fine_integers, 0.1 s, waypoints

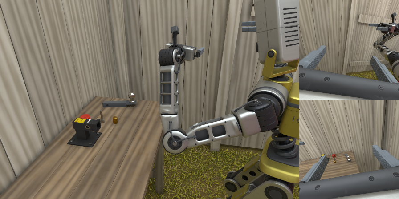R 261 -287 517, 96 27 -7, 27 -96 4, 110. L 386 95 482, 13 -99 -7, -99 -12 -9, 110. Base. Camera -16 949 729, 51 -72 -47, -82 -57 -3
26087,-28718,51689,-21619,-3473,-20288,11000,38633,9528,48176,13172,-12664,13263,11000,0,0,0

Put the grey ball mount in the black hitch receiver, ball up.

26187,-28652,51694,-21622,-3479,-20285,11000,38684,9678,48171,13162,-12656,13251,11000,11391,1094,2009
